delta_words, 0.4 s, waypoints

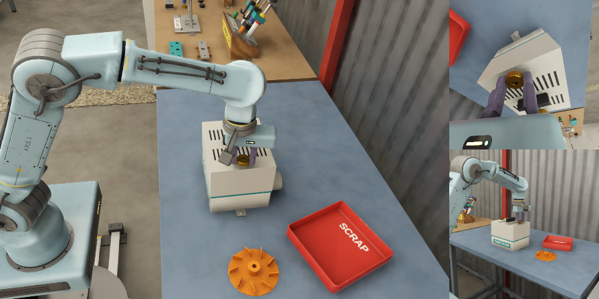R 45 550 565, 0 100 0, -100 0 8, 28. Base. Camera 715, 2 68 73, 100 -3 0

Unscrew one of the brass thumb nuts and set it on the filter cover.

R right 4 near 10 tipaway 1 ccw 47 close 28 B500500500
